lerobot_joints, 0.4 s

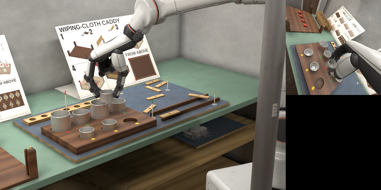R joints -43 -4 109 4 45 -36, 420 420 934, 0 2 -100, 52 85 1, 36, tips 22 38 176, 34 95 178, 9 94 178, -15 61 80, -31 60 72. Torso joints 322. Base. Camera -908 773 1413, 89 -32 -34, -34 -94 -1
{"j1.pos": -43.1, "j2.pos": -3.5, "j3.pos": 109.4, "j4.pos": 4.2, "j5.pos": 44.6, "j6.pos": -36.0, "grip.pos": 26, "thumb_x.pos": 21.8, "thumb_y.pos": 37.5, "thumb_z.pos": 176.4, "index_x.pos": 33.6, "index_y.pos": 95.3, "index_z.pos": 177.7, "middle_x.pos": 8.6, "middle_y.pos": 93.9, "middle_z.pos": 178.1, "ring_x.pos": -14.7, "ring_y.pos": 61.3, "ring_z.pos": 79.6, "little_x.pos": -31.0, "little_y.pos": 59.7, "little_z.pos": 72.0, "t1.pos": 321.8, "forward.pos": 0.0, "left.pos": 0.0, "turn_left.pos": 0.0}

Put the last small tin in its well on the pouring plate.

{"j1.pos": -46.4, "j2.pos": -10.8, "j3.pos": 117.3, "j4.pos": -14.3, "j5.pos": 42.3, "j6.pos": -5.3, "grip.pos": 16, "thumb_x.pos": 22.5, "thumb_y.pos": 47.5, "thumb_z.pos": 174.4, "index_x.pos": 33.5, "index_y.pos": 91.8, "index_z.pos": 176.9, "middle_x.pos": 8.5, "middle_y.pos": 88.1, "middle_z.pos": 176.2, "ring_x.pos": -15.0, "ring_y.pos": 61.7, "ring_z.pos": 79.3, "little_x.pos": -30.1, "little_y.pos": 58.9, "little_z.pos": 72.8, "t1.pos": 321.8, "forward.pos": 0.1, "left.pos": 0.0, "turn_left.pos": 0.0}
